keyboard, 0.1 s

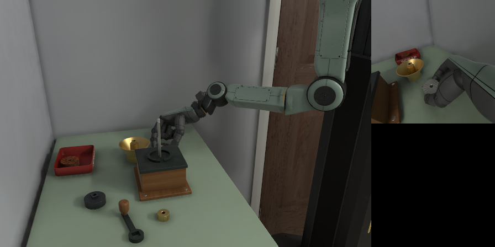R -81 483 974, -36 74 -57, -84 0 54, 29, tips 20 22 148, 19 88 150, 8 53 84, -13 49 75. Camera 504, 0 38 92, 100 0 0

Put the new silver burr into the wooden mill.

> r1 x15 middle 0 0 -2 ring 0 0 -1
